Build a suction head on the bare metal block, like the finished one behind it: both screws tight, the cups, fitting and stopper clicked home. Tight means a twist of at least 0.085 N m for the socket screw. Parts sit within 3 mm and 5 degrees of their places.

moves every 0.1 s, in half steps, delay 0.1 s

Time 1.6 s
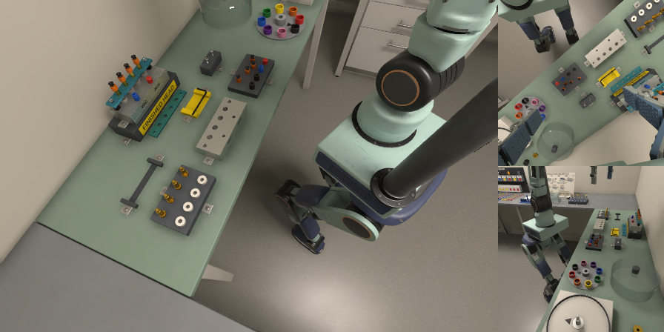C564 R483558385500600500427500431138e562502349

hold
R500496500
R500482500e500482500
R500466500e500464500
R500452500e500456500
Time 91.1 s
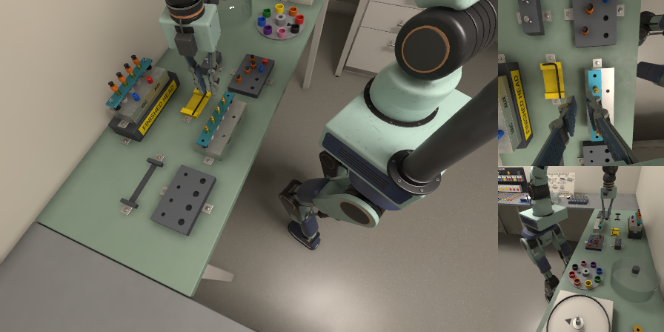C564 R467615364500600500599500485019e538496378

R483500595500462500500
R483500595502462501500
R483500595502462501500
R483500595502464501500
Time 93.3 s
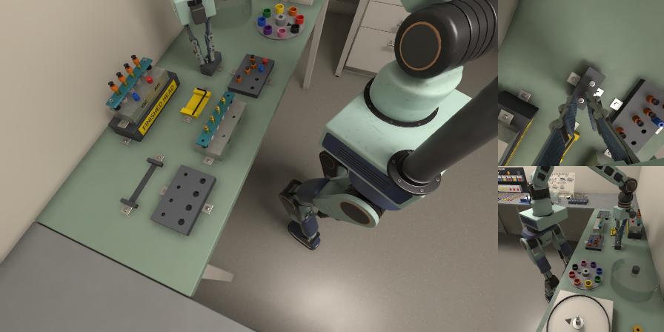C564 R459630407500600500591500542019e536518405

hold
R500500500500500500481
hold
hold
hold
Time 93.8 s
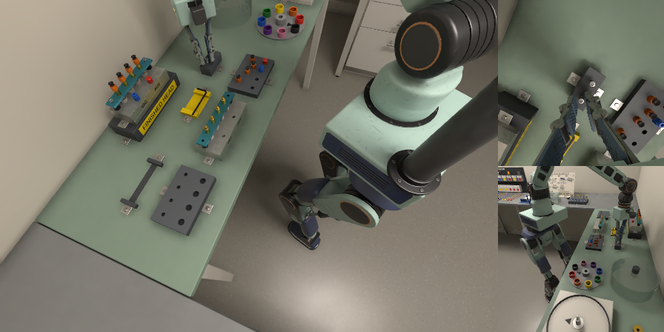C564 R459630407500600500591500542013e536519405

hold
hold
hold
hold
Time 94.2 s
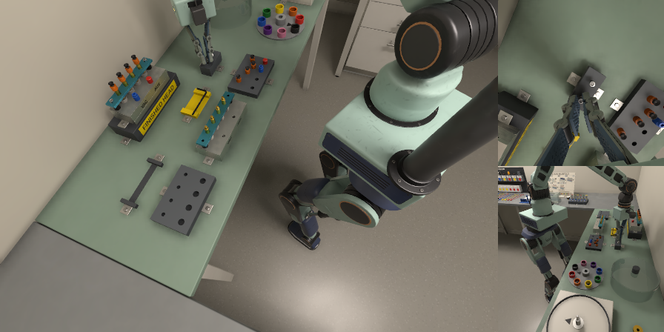C564 R459630407500600500591500542008e536519405

R500478500
R501452498
R502430499
R502422499
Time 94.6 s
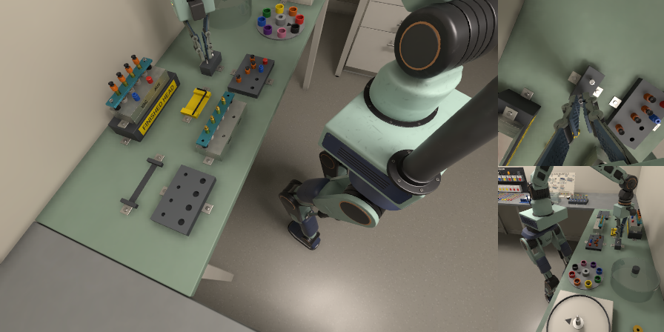C564 R459625407500600500591500542008e538516404

R502422486498496499500
R501436467498488499500
R504462437501480498500
R506484408501472498500e502482480
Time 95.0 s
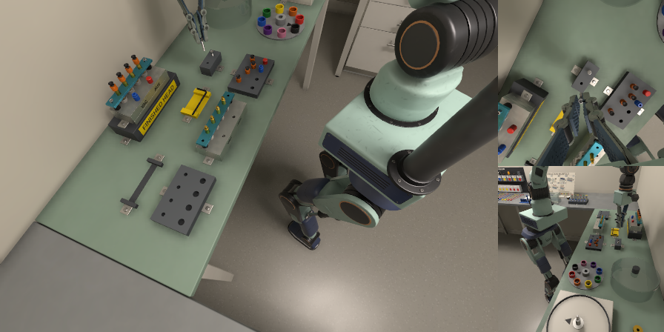C564 R459609403500600500589500545008e542509399

R506496393500468500500
R507500392500466500500
R505500389498466499500
R505500389498466499500
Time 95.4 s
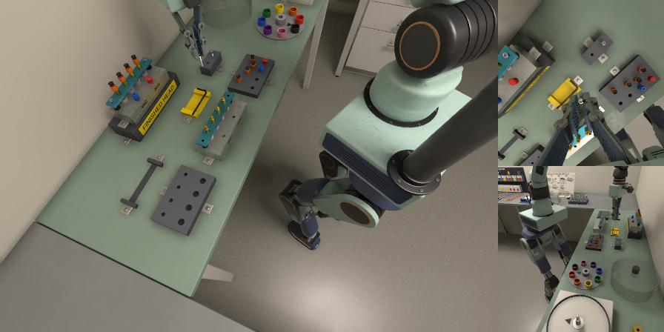C564 R460607382500600501577500564008e541505394

R506500393498466499500
R509500392498466499500
R507502392498466499500
R507502392500466500500
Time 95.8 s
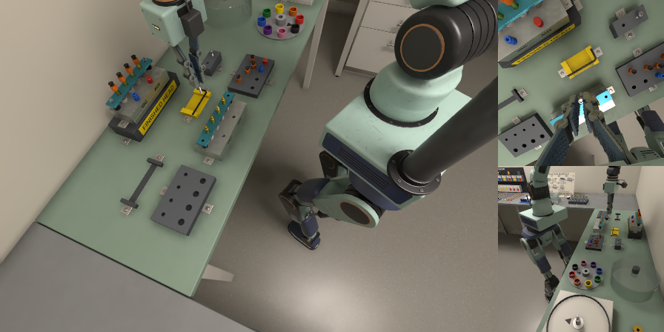C564 R462607358500600500558500582008e537503388

R506506395500468500500
R507512406498472499500
R504528437498480499500
R501538467498490501500
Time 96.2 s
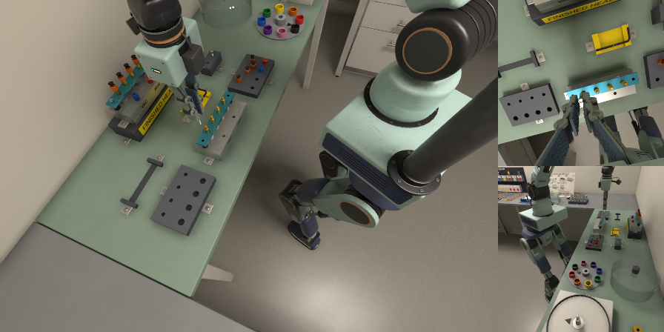C564 R463609336500600501536499593008e529504382

R501526490498496501500
R501508498
R500500500
hold
